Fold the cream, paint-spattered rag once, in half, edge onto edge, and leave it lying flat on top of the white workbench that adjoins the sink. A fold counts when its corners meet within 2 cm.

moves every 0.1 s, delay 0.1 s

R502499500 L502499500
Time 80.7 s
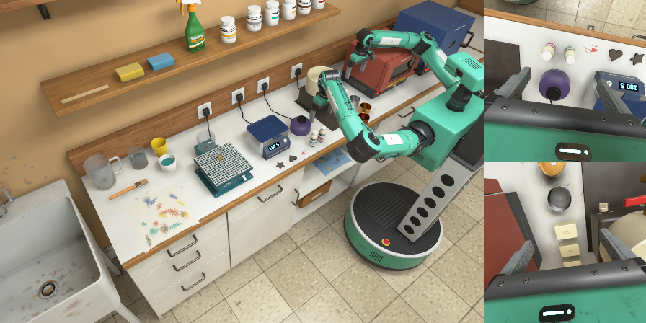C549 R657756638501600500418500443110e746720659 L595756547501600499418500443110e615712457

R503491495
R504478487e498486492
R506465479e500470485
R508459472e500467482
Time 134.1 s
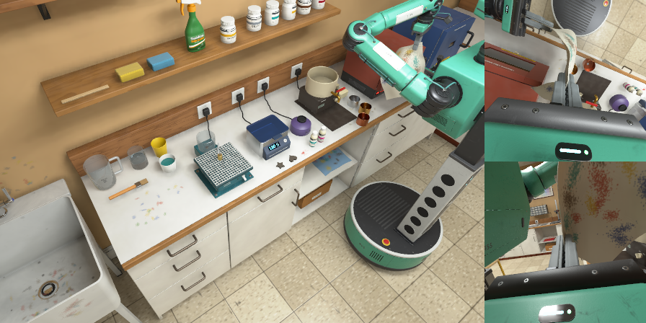C549 R729739601422479441440500580002e853711657 L708699605506600494432500427002e621664571

hold
hold
hold
hold
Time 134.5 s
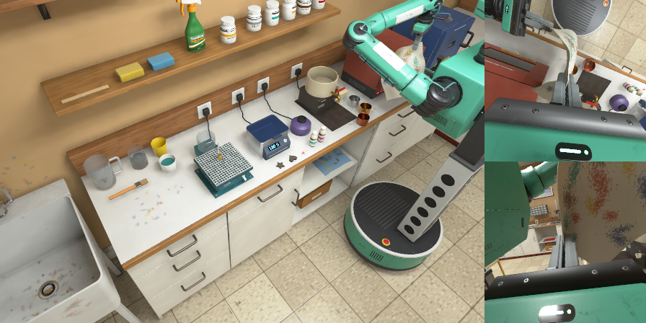C549 R729739601422479441440500580002e853711657 L708699605506600494432500427002e621664571

R501500499501500499500 L500500498500499500500
R505502504504500495500 L500507498500494496500
R510504509507500490500 L501514498499488493500
R512504513509500488500 L500519499499485491500
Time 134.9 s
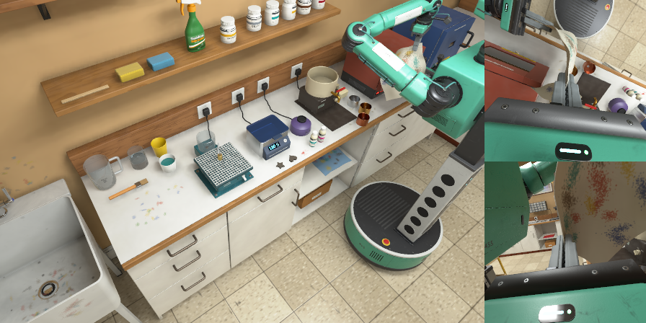C549 R731740603421485441440500580002e854709656 L708701605510599494436502423002e620665570

R512504513509500488500 L500519499500484490500
R512503514509500488500 L500519499500483490500
R512502515509501487500 L500518499499483490500e485517487
R512501515509501487500 L500518500499484491500
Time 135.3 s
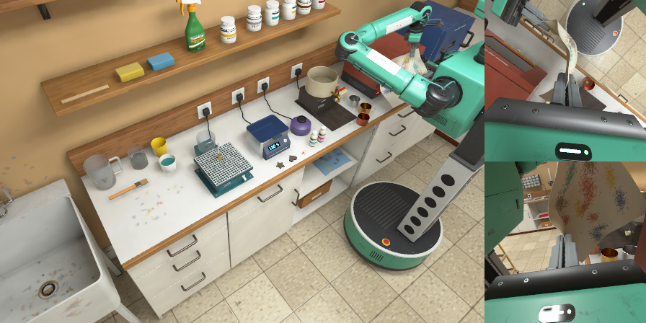C549 R736742609420507440440500580002e864702648 L708709605524597498457508410002e614674566

R512500515509500488500 L501518500500484491500
R511500515509500488500 L500518500500484490500
R510499516509500487500 L499518500499484490500
R509498515509501487500 L499518500499484490500
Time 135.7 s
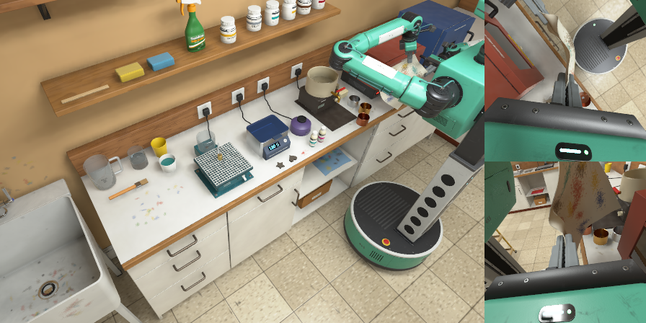C549 R741742616423529443441500581002e872700639 L708717605538593504480512403002e608681561

R509497515509501488500 L500517500500484491500
R508497515508500488500 L500517501500484491500
R507496515508500487500 L500518501500483491500
R505496515509500487500 L499518501499483491500
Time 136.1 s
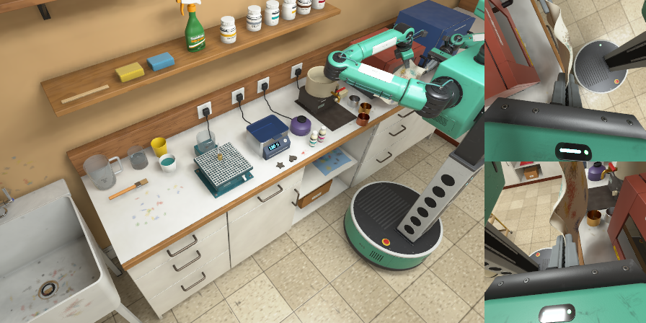C549 R745741624430549449441501581002e874700636 L709725606548587513505512401002e603689554

R504496514509501488500 L498518501499484490500
R504496513509501488500 L499517501500484490500e491516482
R504496513509501488500 L499518501500484491500
R503497513509500487500 L499518501500484491500
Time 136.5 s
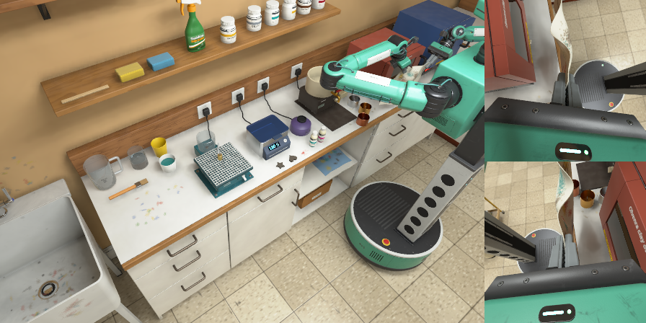C549 R747740630440567457442500582002e872699639 L708733607555580525530509405002e599697547

R501498513509500487500 L498518501499484491500
R500498512509500488500 L497518501499483491500
R500498510509501489500e485489516 L498516501500485491500
R501498505506501493500e489491510 L499510499500490494500
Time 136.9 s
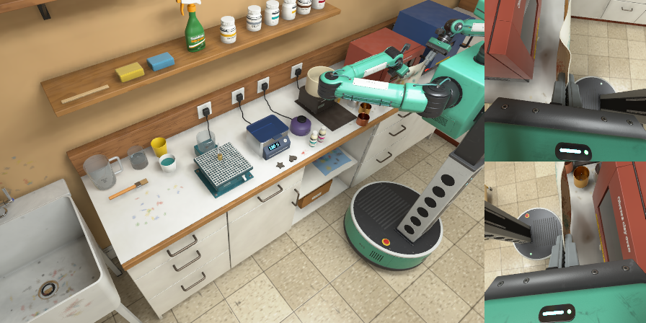C549 R747739636453581467442500582002e867696645 L708740608558573537552502415002e596705541

hold
R501500499500500499500
hold
L499499499
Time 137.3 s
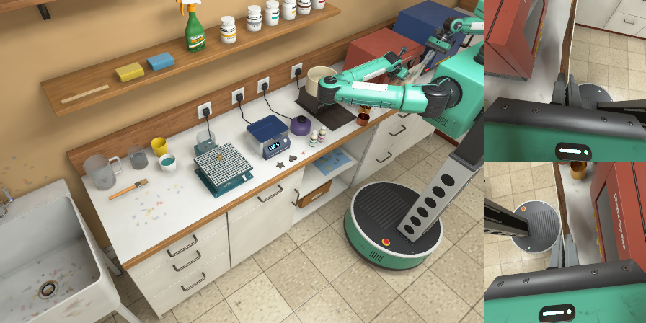C549 R747739637456585470443500582002e864694648 L708742608558570541557500418002e596709538

hold
hold
hold
hold
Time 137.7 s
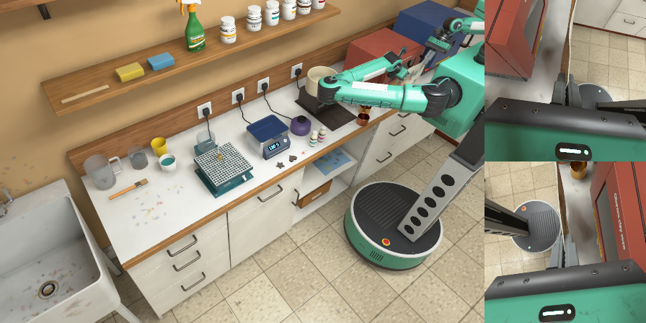C549 R747739637456585470443500582002e864693648 L708742609558570541557500418002e596709538

R501499499
hold
hold
hold
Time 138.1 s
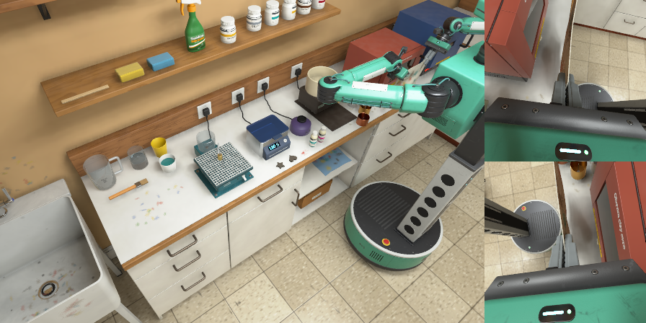C549 R747739637456585470443500582002e864693648 L708742609558570541557500418002e596709538

hold
hold
hold
hold
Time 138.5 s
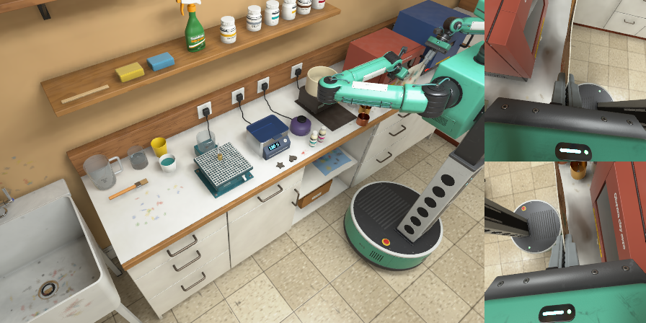C549 R747739637456585470443500582002e864693648 L708742609558570541557500418002e596709538

hold
hold
hold
hold
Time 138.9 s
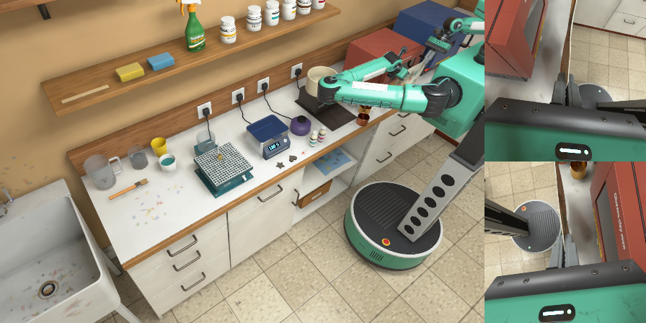C549 R747739637456585470443500582002e864693648 L708742609558570541557500418002e596709538

hold
hold
hold
Re499504502
hold
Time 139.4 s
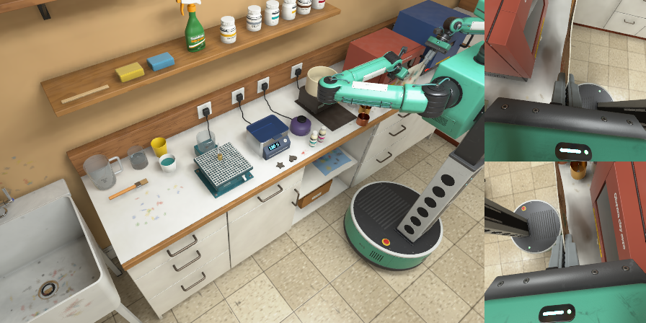C549 R747739637456585470443500582002e864693648 L708742609558570541557500418002e596709538

Re500508502
hold
Re499509501 Le501499500
hold
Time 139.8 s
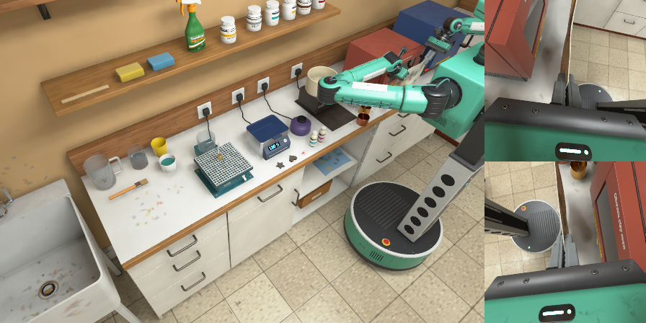C549 R747739637456585470443500582002e864696648 L708742609558570541557500418002e596709538

Re499508501 Le501499500
hold
Re499509501 Le500498500
hold
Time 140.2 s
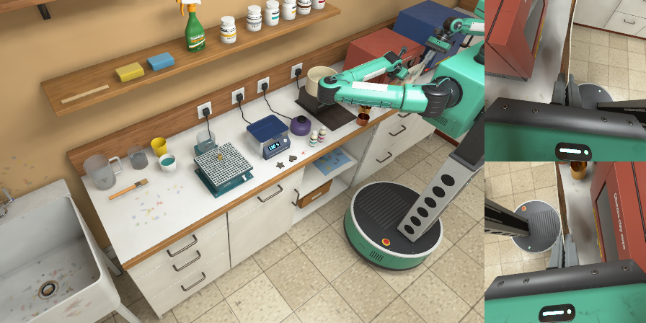C549 R747739637456585470443500582002e864699648 L708742609558570541557500418002e596709538

R501500498e498510501 Le500497500
Re498510501
hold
Re497509501
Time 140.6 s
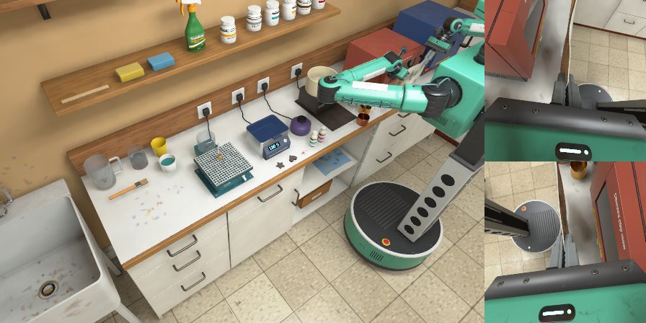C549 R747739637456585470443500582002e863702648 L708742609558570541557500418002e596709538

Re498512501
Re498513501
R501499499e497513501
Re495515502
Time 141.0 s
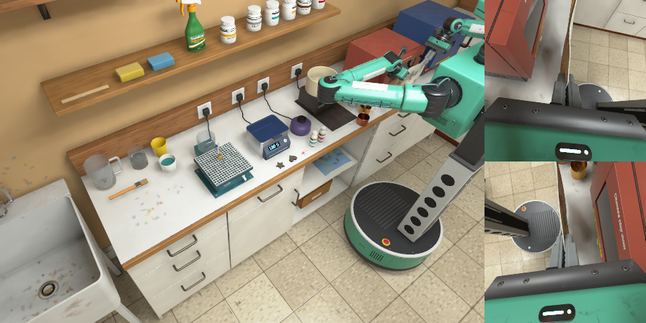C549 R747739637456585470443500582002e863706649 L708742609558570541557500418002e596708538

Re497516501
Re495517501
Re494519501
Re494523501
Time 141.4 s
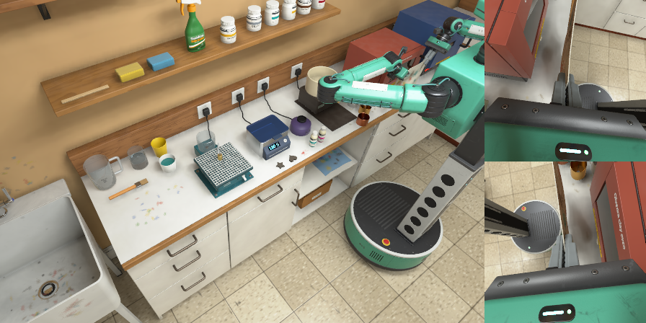C549 R747739637456585470443500582002e862712649 L708742609558570541557500418002e596708538

Re491526501
Re489530501
Re487533501
Re485536500
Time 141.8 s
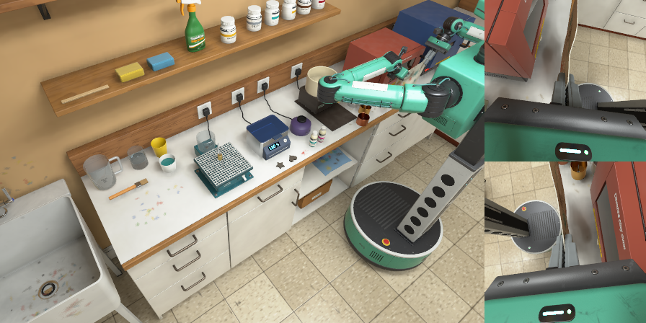C549 R747739637456584469443500582002e859722649 L708742609558570541557500418002e596708538

Re481538500
Re478540499
R501508499e483536494 L498507499
R500523499 L496522500
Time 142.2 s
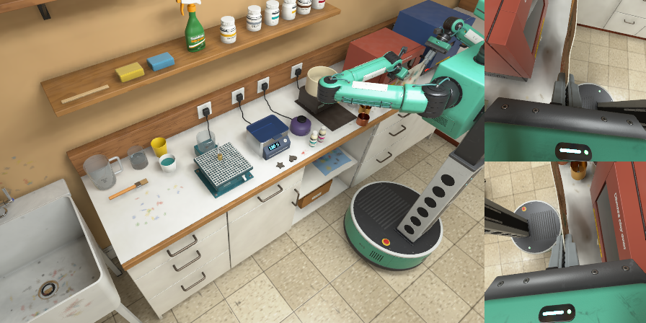C549 R747739637456584469443500582002e852737648 L708742609558570541557500418002e596709538

R497532503504499502500 L492532504503500503500
R492531510511500506500 L488531511509500508500
R490526514515500509500 L486526515514500511500
R491521514517500511500 L487521514516500512500
